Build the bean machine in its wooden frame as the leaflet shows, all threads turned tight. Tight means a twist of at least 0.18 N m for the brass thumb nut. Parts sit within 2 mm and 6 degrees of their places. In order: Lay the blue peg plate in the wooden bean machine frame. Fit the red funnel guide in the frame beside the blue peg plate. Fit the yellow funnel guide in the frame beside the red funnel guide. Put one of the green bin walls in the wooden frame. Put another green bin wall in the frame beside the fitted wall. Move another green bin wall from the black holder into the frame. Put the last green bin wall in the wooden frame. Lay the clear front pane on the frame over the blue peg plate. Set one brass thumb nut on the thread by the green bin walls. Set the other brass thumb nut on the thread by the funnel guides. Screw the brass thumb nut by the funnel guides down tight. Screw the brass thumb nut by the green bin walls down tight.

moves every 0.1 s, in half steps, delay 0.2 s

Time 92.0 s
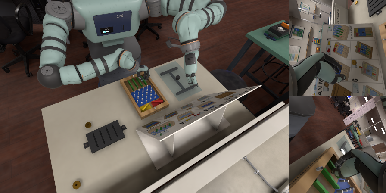C556 R505655385512598484587498549000t512533604i517545605m504545605e416608346 L552606342547588494514500599013t512474605i518448605m504448605e582579424

Rt500499500i500501500m500501500
Rt500499500i500502500m500502500
Rt500498500i500503500m500503500
Rt500497500i500503500m500503500
Rt500497500i500504500m500504500
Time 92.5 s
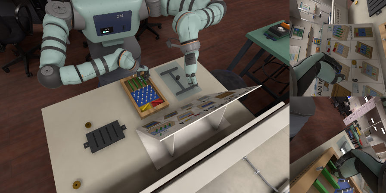C556 R505655385512598484587498549004t512530605i518547606m504547605e416608346 L552606342547588494514500599013t512474605i518448605m504448605e582579424

Rm500505500
hold
Rm500504500
hold
Rm501503501
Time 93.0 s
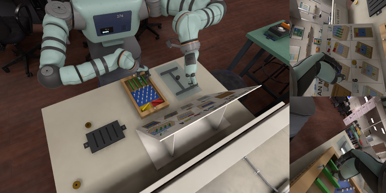C556 R505655384512598484587498549010t512528605i518551606m504551604e416608346 L552606342547588494514500599013t512474605i518448605m504448605e582579424

hold
hold
hold
R499496503
Rm499500500
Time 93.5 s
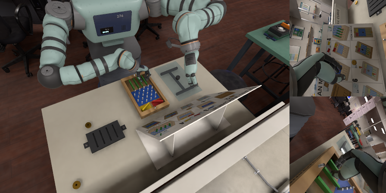C556 R505655385512598484587498549011t512528605i518551606m505553605e416608346 L552606342547588494514500599013t512474605i518448605m504448605e582579424

R498494501
R498490501m500499500
R498486501t501500500i500501500m500499500
R499478503
R499468503t501499500m499500500
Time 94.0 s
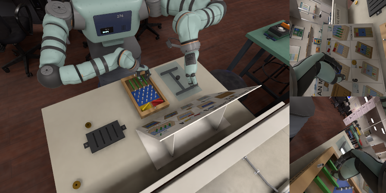C556 R505653385512598484587498549011t512527605i518551606m504552605e416607346 L552606342547588494514500599013t512474605i518448605m504448605e582579424

R498452501
R498434501
R497442503
R497470503
hold
